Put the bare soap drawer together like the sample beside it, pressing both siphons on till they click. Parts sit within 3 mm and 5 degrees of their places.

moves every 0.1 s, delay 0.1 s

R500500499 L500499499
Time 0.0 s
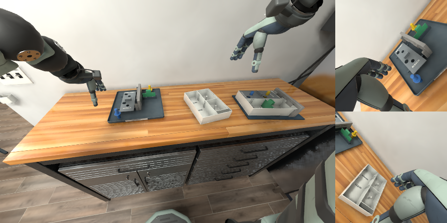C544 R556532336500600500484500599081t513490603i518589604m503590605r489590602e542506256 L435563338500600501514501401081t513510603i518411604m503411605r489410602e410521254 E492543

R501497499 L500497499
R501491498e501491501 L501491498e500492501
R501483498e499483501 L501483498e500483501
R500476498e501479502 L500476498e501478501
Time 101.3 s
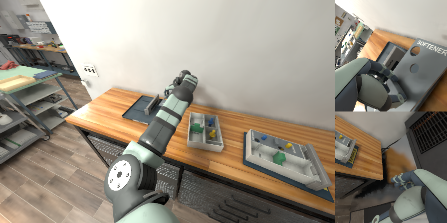C541 R621533217500600500586500551081t513490603i518589604m503590605r489590602e542508200 L506610422500600500587500451029t512481604i518445605m503435606r490445602e512559338 E560540

L508498487500499500500
L518498476500497500500
L526498467500496500500
L530498461500495500500
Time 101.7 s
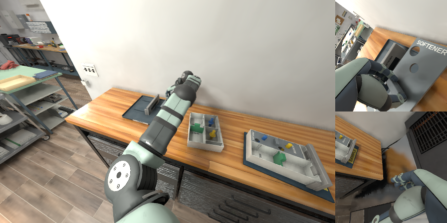C541 R622533217500600500586500551081t513490603i518589604m503590605r489590602e543508200 L510610417500600500588500452029t512481604i518445605m503435606r490445602e515556335 E560540

L532498459501495500500
L532499460500495500500
L531499461500495500500
L531499461500494500500
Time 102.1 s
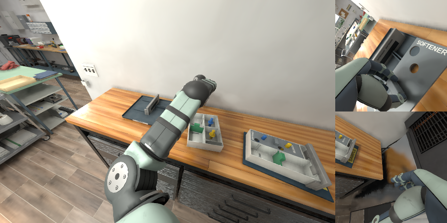C541 R621533217499600500586500551081t513490603i518589604m503590605r489590602e542508201 L526610399500600500592500460029t512481604i518445605m503435606r490445602e524548324 E560540

L532499460500494500500
L532499460500495500500
L532499460499495500500
L531499460499495500500
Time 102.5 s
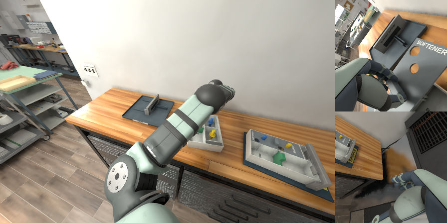C541 R621533217500600500586500551081t513490603i518589604m503590605r489590602e542508200 L539610384500600501594500467029t512481604i518445605m503435606r490445602e531548317 E560540

L531499461500495500500
L531499462500494500500
L529501464500494500500
R499500499 L526504467500495500500
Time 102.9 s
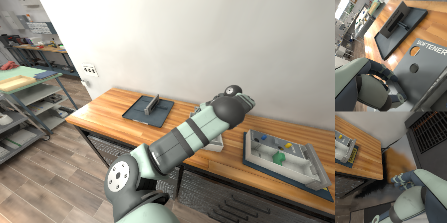C541 R621533217499600500586500551081t513490603i518589604m503590605r489590602e542508201 L554610367500600500597500475029t512481604i518445605m503435606r490445602e540552306 E560540

L519507475500497500500
L511509484
L503507493
L499502498
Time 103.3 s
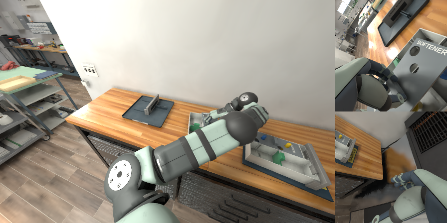C541 R621534217499600500586500551081t513490603i518589604m503590605r489590602e542508201 L563613356499600500598501480029t512481604i518445605m503435606r490445602e544558299 E560540

hold
L498499500
L499499501
L502500507499502500500t499481494m502516494
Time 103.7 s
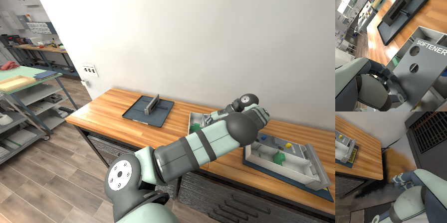C541 R621534217499600500586500551081t513490603i518589604m503590605r489590602e542508201 L564614356500600500598500480029t512481604i518445605m503435606r490445602e545558299 E560540

L506500514498505501500
L507501517498506501500
L507502516499506501500
L504503511499504501500
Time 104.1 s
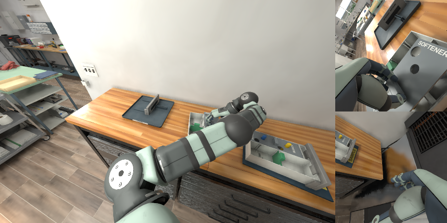C541 R621534217499600500586500551081t513490603i518589604m503590605r489590602e542508201 L567614362498600498596502473029t511481604i518445604m503435606r490445602e545564303 E560540

L501504505
L499505501
L499505499
L499507498499500498500
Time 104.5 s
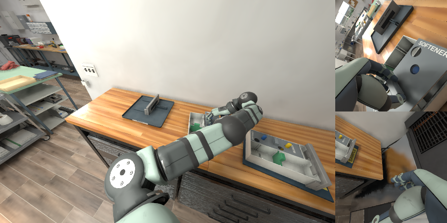C541 R621534217499600500586500551081t513490603i518589604m503590605r489590602e542508201 L568617364497600497596502470029t511481604i518445604m503435606r490445602e545567305 E560540

L499508498498501496500
L499508499498501496500
L498508499499500497500
L498507499499500498500t501482495
